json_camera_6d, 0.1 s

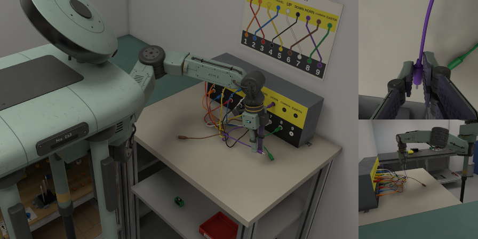R 274 96 1467, 12 88 46, 61 -43 67, 12. Base. Camera 997, 3 -82 -58
{"arm": {"position": [0.274, 0.096, 1.467], "rotation": [-0.783, -0.198, 0.590, 0.610, -0.428, 0.666], "gripper": 0.012}, "base": [0.000, 0.000, 0.000]}

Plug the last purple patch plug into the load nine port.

{"arm": {"position": [0.296, 0.089, 1.478], "rotation": [-0.829, -0.157, 0.536, 0.541, -0.466, 0.700], "gripper": 0.000}, "base": [0.000, 0.000, 0.000]}
